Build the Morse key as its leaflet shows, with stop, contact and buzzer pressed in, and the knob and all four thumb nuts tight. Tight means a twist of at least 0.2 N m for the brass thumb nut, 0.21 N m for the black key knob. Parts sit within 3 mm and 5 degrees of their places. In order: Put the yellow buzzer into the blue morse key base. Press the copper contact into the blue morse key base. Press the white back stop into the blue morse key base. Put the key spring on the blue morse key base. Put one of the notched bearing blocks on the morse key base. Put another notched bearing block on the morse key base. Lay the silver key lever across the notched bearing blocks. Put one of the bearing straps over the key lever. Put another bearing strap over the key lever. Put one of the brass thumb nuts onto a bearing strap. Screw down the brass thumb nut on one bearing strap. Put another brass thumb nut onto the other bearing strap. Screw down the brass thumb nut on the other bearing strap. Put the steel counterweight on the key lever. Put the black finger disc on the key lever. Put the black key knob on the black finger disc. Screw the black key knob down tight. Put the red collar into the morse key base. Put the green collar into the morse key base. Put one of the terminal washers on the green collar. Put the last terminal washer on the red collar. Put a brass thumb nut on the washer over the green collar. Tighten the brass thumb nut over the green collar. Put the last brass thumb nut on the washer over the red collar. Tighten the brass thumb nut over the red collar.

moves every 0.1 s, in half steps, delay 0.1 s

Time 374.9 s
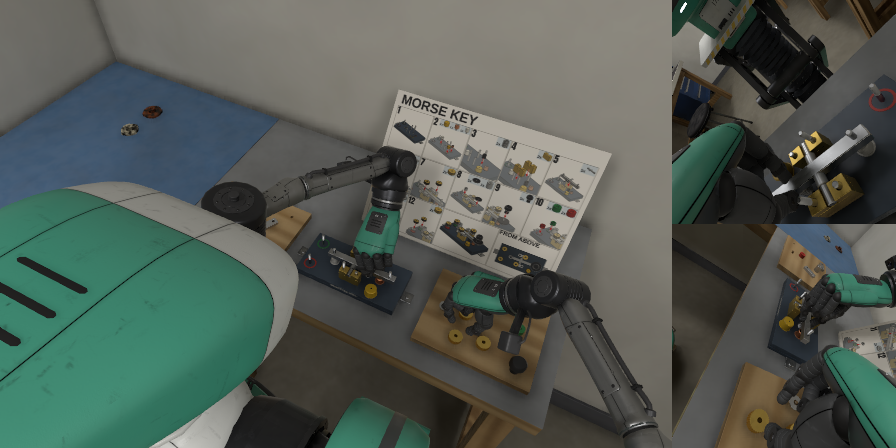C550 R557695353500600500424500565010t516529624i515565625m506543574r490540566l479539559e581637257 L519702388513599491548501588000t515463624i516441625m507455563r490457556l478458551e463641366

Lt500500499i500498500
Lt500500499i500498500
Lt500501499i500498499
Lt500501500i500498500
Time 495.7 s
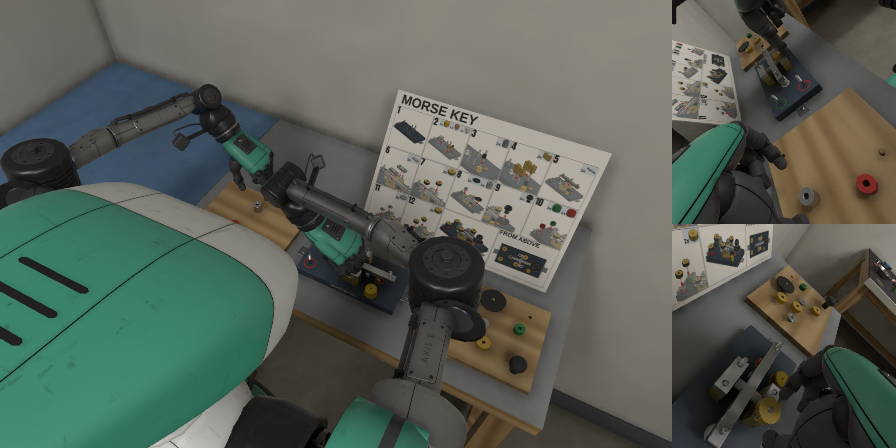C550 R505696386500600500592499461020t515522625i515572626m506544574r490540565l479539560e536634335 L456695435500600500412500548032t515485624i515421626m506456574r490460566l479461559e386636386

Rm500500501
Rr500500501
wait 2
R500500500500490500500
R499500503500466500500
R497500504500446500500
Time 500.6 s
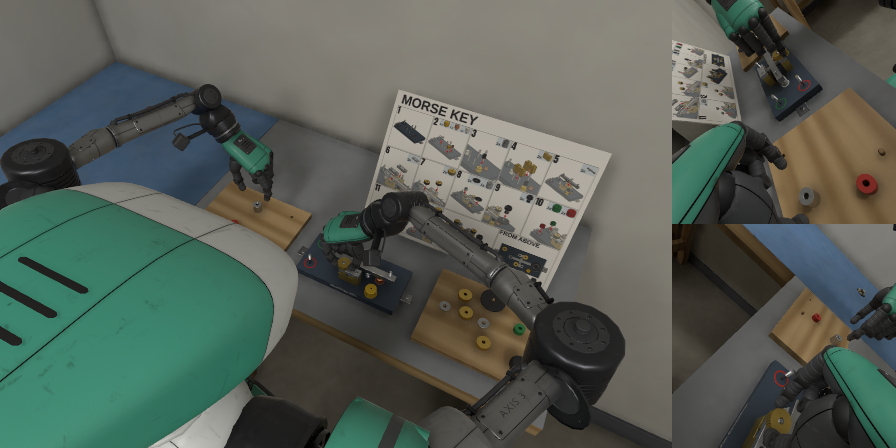C550 R504696387500600500408500539013t515524624i516560626m506544574r490540566l479539560e568633309 L456695435500600500412500548032t515485624i515420626m506456574r490460566l479461559e386636386

Rt501508499i501492497m500500497r500500497l500500497
hold
Rt500508498i501491497m500500497r500500497l501500497
Rm500500497r500500497l501501498
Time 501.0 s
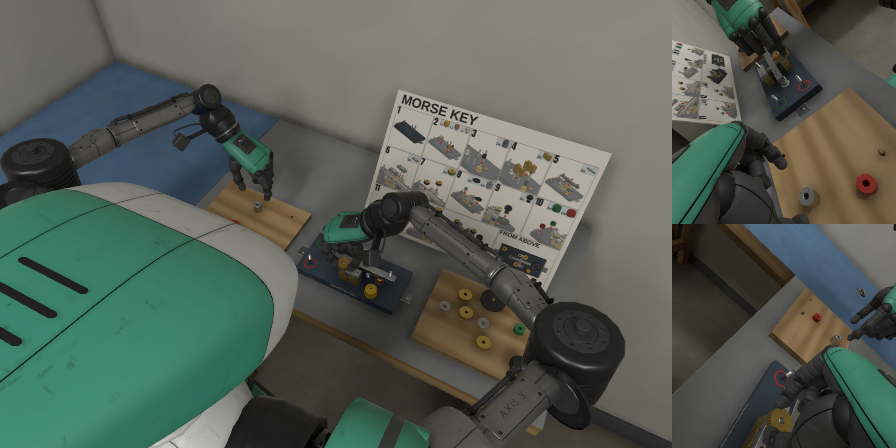C550 R504696387501600500408500539011t515526624i516559626m506544571r490540563l479539557e568633309 L456695435500600500412500548032t515485624i515421626m506456574r490460566l479461559e386636386

Rm500500497r500500497l501501498
Rm500500497r500500497l500500498
Rt501505499i501493498m500500497r500500497l500500498
Rt500506499m500500497r500501498
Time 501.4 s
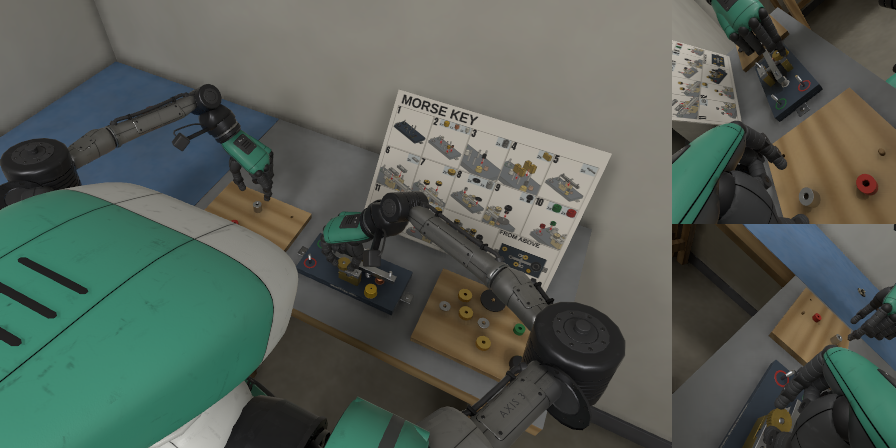C550 R504696387501600500408500539011t515526624i516559625m506544568r490540559l479540554e568633309 L456695435500600500412500548032t515485624i515421626m506456574r490460566l479461559e386636386

Rt500507499i501491498m500500497l500501499
R500500500t500505499i501493498r499502499
Rt500506499
Rt500508499i501491497
Rt500506499i500493498
hold
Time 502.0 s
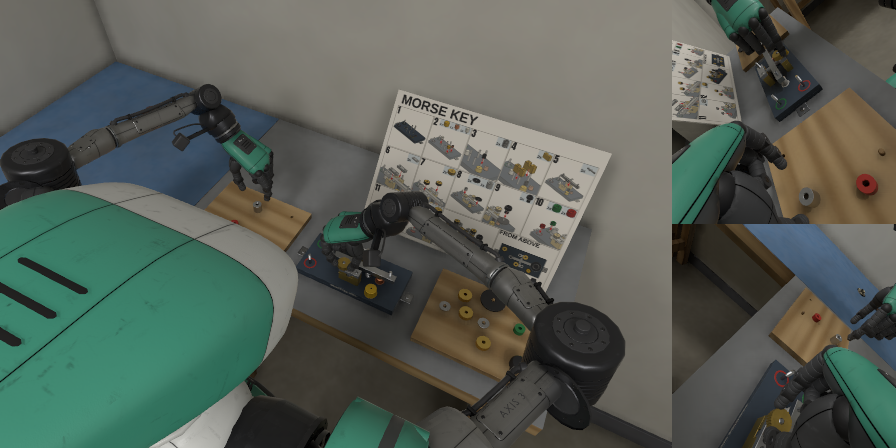C550 R504696387501600500408500539010t515526624i516558626m506544565r490542558l478541552e568633309 L456695435500600500412500548032t515485624i515421626m506456574r490460566l479461559e386636386

Rt500507499i501492498
R500500500t501508498l500500499
Ri502491497m500500499r500501499
Rt501510498i502490496
Rt500508498i501492497r500501499l500501499
Rt500505499i500494498
R500500500501506502500m500500501r500499501l501500501
R500500500500526500500
R502500499500546500500
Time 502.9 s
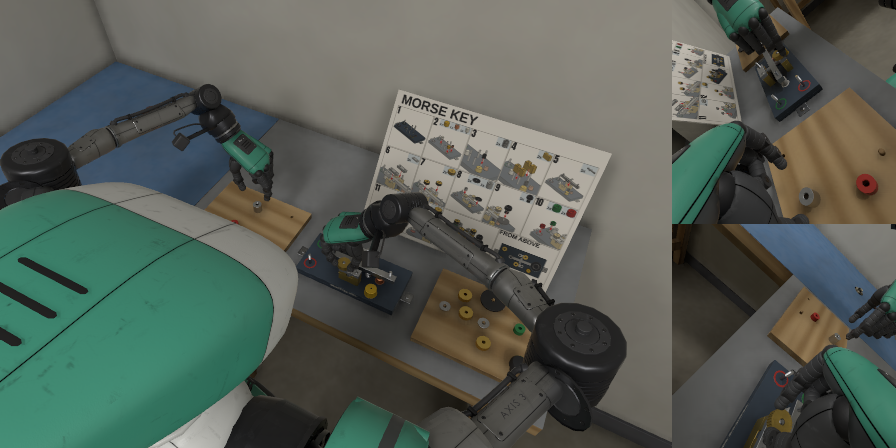C550 R503696387500600500412500547011t515525624i516558625m506544565r490542558l479541552e569632308 L456695435500600500412500548032t515485624i515420626m506456574r490460566l479461559e386636386

R502498499500556500500
R502498499500558500500t501507499i501492498m500500501
R501500502502554499500t501507499i502490497m501500500
R503500501502550499500i502489497m500500499r500501499l500500499
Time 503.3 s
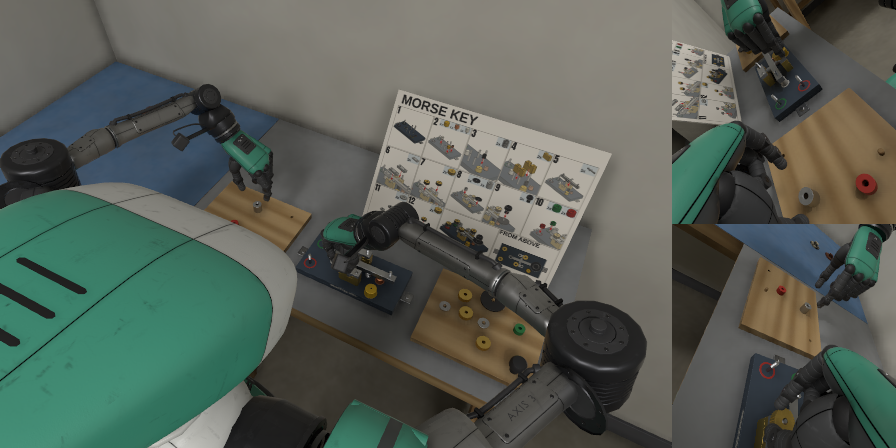C550 R503696387500600500438500578007t515529624i516557625m507544565r490542558l479541553e570626306 L456695435500600500412500548032t515485624i515421626m506456574r490460566l479461559e386636386

R503500501500550500500t501507498i502489496m500501498r500501498
R503500501500550500500t500507498i501488495
R502500499499550498500i501488495
R503500501499556498500i501490496l500501499
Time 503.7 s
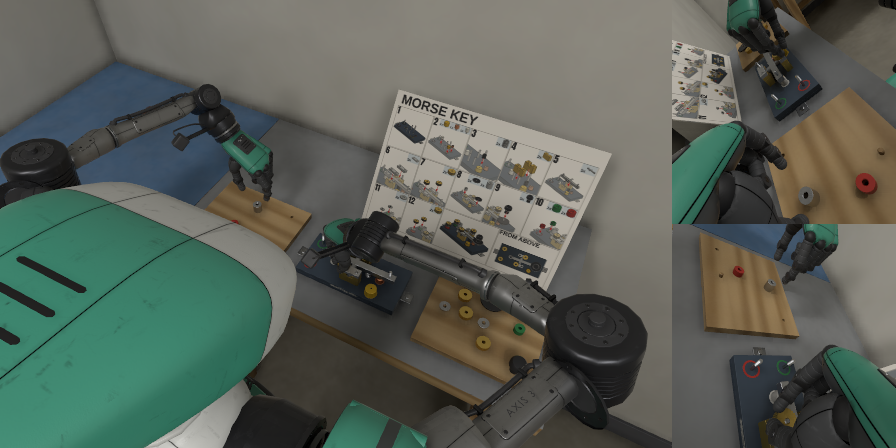C550 R502696387500600500470500595001t516534622i516554624m507545563r490543557l478541551e570625307 L456695435500600500412500548032t515485624i515421626m506456574r490460566l479461559e386636386

R503500501501564497500i502490496
R502500499501570497500t500505499i502490497m500500499
R502500499499570498500
R503500501499568498500
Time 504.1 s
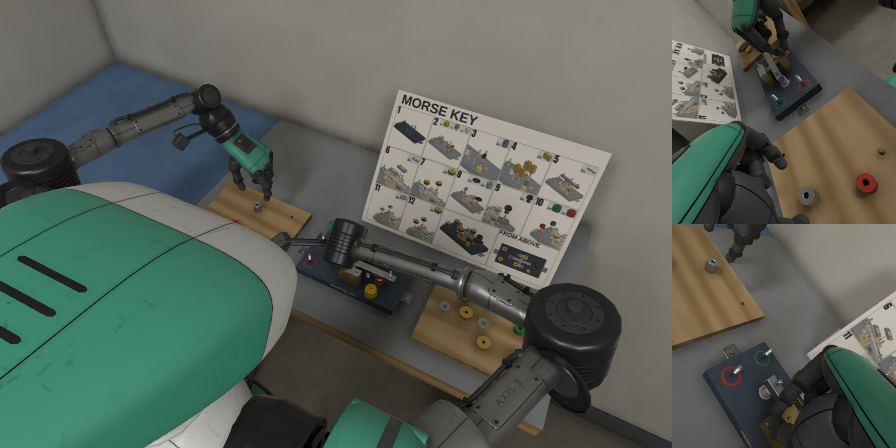C550 R502696388500600500518500598000t516537622i518549623m507545563r490543556l478542551e565628314 L456695435500600500412500548032t515485624i515420626m506456574r490460566l479461559e386636386

R503500501499566498500t500505499i500492497
R501500497500486500500i500493498
hold
Rt501507498i501492497
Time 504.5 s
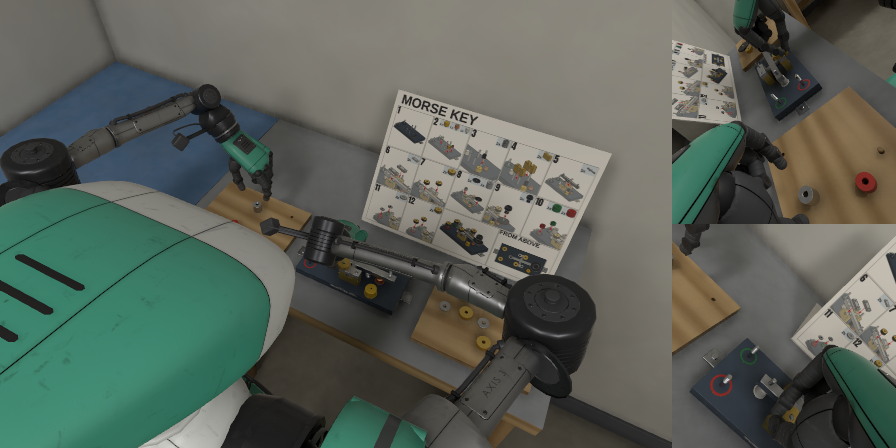C550 R501696388500600500525500597000t515537623i517548624m507545562r490543556l478542551e564630315 L456695435500600500412500548032t515485624i515421626m506456574r490460566l479461559e386636386

hold
Rt501508498
R500500500500500500500t501507498
Rt501502499i500501500m500499503r500499502l501499502
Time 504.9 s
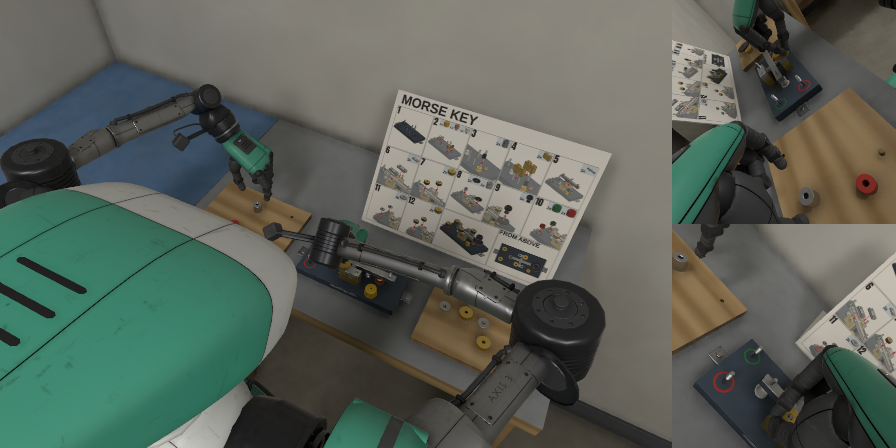C550 R501696388500600500525500597000t515536623i517547623m507545562r490543556l478542551e564630315 L456695435500600500412500548032t515485624i515421626m506456574r490460566l479461559e386636386

Rt500493501i498515502m500499506r500499504l501497504
Rt500487502i498523502m500498509r500499505l500499505
Ri498525502m500499506r500499504l500499504
Ri498520501
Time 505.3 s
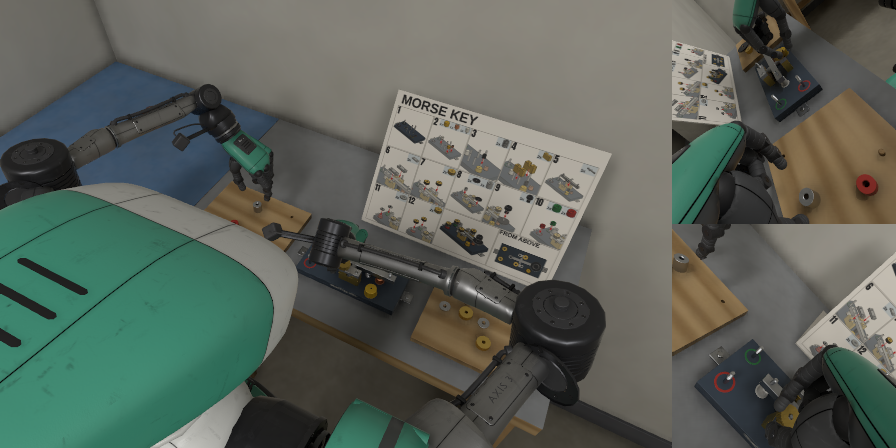C550 R501696388500600501525500597014t515526625i516567625m507543571r490541561l478540556e564630315 L456695435500600500412500548032t515485624i515420626m506456574r490460566l479461559e386636386

Rt500497500i499507500m500500502r500500502l500500502
Ri500499500m500500503r500500502l500500502
Rr500500502
Rr500500502
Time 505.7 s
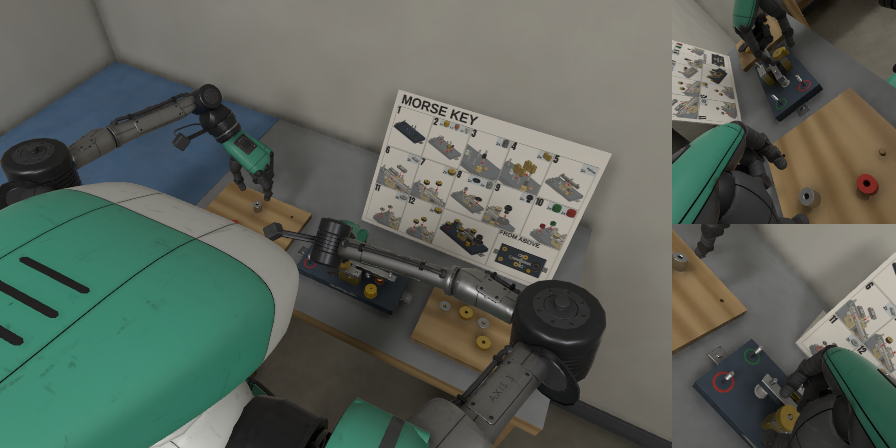C550 R501696388500600500525500597019t515523625i515572625m507543574r490541564l478540558e564630315 L456695435500600500412500548032t515485624i515421626m506456574r490460566l479461559e386636386

Rl500500501
Rr500499502l501499501
Rr500499501
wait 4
R500500500500494500500
R503500501500472500500
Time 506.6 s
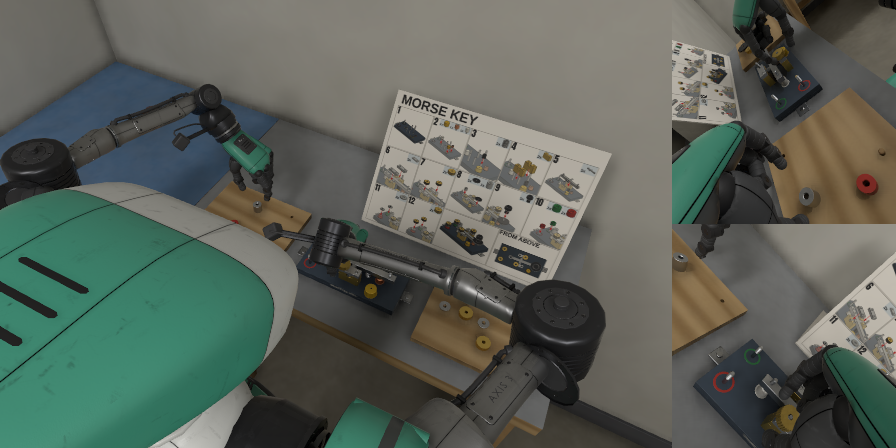C550 R501696388500600500524500597019t515523625i515571625m507543574r490540566l479539559e564630315 L456695435500600500412500548032t515485624i515421626m506456574r490460566l479461559e386636386

R505500502500450500500
R506498503500440500500
R506498503500440500500
R504498503501440502500
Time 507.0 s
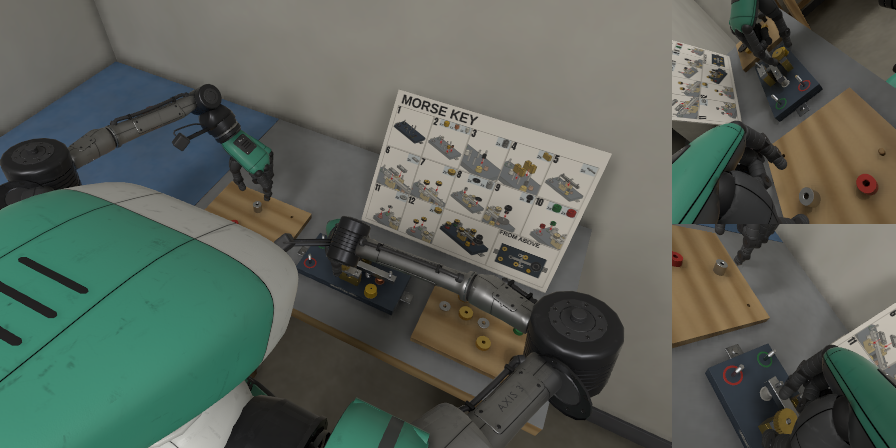C550 R502696389500600500488500599019t515523625i515571625m507543574r490540566l479539559e569629309 L456695435500600500412500548032t515485624i515421626m506456574r490460566l479461559e386636386

R504498503501442502500
R504498503500448500500
R501498502500456500500
R501500502498458501500
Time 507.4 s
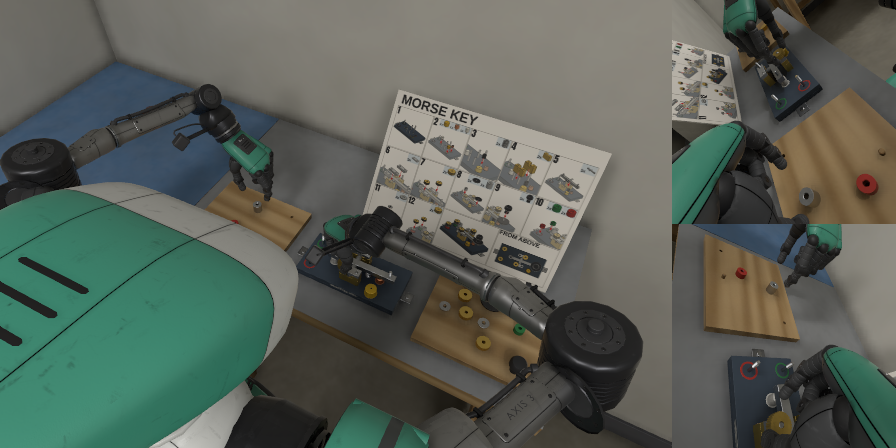C550 R503696389500600500449500586020t516522625i515571625m507543574r490540566l479539559e570628307 L456695435500600500412500548032t515485624i515421626m506456574r490460566l479461559e386636386

R501500502499458503500
R501500502501466502500t498502499
Rt497503499
R501500502
